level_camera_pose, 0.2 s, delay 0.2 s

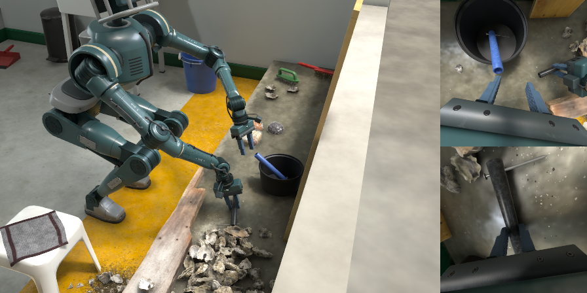R 81 1254 1439, 30 96 -2, -95 30 8, 24. L 138 1103 1636, 25 94 -25, -62 -4 -78, 52. Camera 1453, 1 55 83, 100 -2 0
R520814610530596498405530508024 L535776659525594475438496422052

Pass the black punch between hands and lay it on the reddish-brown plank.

R513795616530595497405530510000 L526776656518590461414495449052
